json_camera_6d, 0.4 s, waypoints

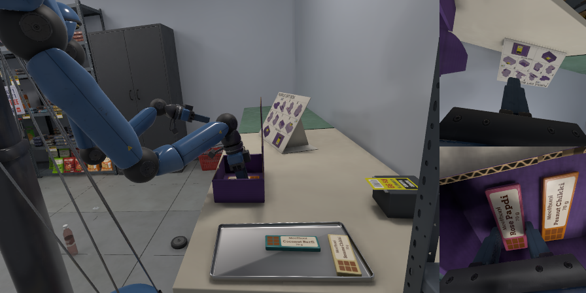R 89 131 909, 29 93 23, 16 -29 94, 45. L -61 -124 1173, 92 21 32, -26 -25 93, 0. Base. Camera 1222, -9 -95 -28
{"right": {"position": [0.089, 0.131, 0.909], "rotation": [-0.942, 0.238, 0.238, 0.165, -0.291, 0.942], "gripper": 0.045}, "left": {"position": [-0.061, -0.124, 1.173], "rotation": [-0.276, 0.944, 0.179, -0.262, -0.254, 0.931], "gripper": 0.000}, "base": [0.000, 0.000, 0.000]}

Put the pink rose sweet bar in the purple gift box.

{"right": {"position": [0.090, 0.141, 0.912], "rotation": [-0.942, 0.236, 0.240, 0.165, -0.296, 0.941], "gripper": 0.058}, "left": {"position": [-0.061, -0.123, 1.173], "rotation": [-0.276, 0.944, 0.179, -0.262, -0.253, 0.931], "gripper": 0.000}, "base": [0.000, 0.000, 0.000]}
